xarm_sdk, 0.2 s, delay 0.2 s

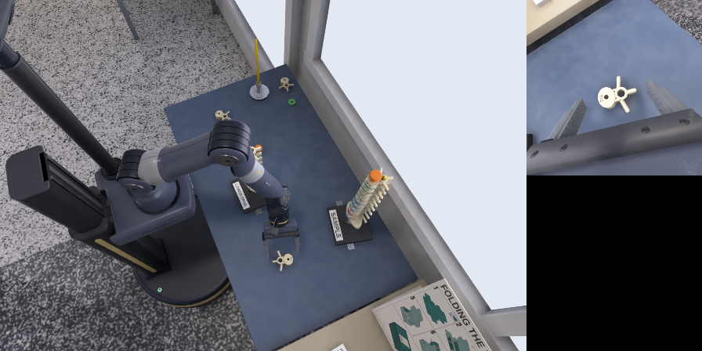R 386 -342 70, -20 -64 -75, -96 29 0, 95. Base. Camera 253 -581 1287, 14 40 -91, 92 -39 -3
arm.set_servo_cartesian([386.2, -342.0, 69.8, 179.8, -41.7, -106.7])
arm.set_gripper_position(732)
base.move(0.0, 0.0, 0.0)

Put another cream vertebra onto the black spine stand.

arm.set_servo_cartesian([380.8, -359.7, 29.1, 179.7, -42.2, -106.2])
